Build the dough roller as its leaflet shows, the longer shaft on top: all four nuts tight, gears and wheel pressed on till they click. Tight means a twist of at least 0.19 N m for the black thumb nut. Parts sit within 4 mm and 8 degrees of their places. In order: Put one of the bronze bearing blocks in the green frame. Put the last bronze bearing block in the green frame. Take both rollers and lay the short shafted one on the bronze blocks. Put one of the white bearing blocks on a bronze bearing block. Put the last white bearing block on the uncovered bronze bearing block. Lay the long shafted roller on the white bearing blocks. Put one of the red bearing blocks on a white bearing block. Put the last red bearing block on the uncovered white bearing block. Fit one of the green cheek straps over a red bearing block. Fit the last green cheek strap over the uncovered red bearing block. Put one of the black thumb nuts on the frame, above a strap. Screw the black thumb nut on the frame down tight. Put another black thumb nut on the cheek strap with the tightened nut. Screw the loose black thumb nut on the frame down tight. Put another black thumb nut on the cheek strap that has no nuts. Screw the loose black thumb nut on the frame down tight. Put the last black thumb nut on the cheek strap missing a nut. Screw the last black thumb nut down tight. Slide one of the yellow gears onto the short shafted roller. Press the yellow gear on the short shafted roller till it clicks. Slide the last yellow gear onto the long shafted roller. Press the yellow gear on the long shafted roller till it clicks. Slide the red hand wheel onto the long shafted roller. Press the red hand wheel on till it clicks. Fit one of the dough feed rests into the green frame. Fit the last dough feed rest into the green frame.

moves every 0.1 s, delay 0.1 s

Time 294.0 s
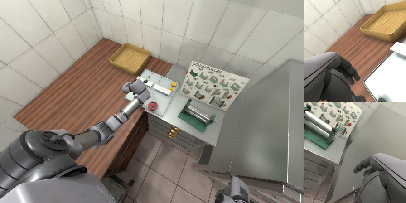C563 R593680226500600500569500573062t515494624i525599625m505544574r489540566l473537559e517652158 L462692368500600500576500435033t515477625i523429625m505429625r489460566l473463559e439648281 E543563

L503539502
L503551503
L503557502500501500500
L501554501
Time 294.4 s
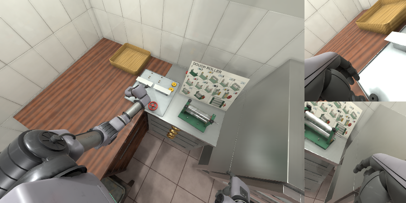C563 R593680226500600500569500573062t515494624i525599625m505544574r489540566l473537559e517652158 L463710369500600500576500435033t515477625i523429625m505429625r489460566l473463559e443648281 E543563

L500546500
L501533500
L501520500
L500511500
